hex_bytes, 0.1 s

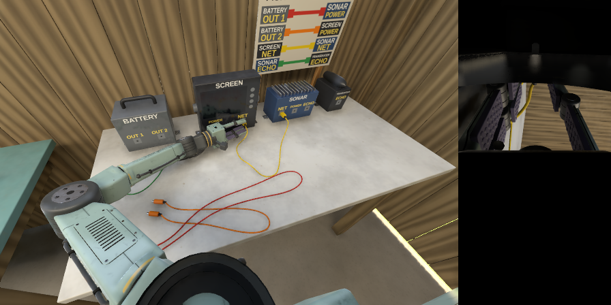R 51 475 605, 86 0 51, -1 -100 3, 32. Base. Head -17 47. Camera 1325, 0 73 69, 100 0 0

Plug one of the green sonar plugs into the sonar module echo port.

7EE82E78D800800800BB9800800800800800
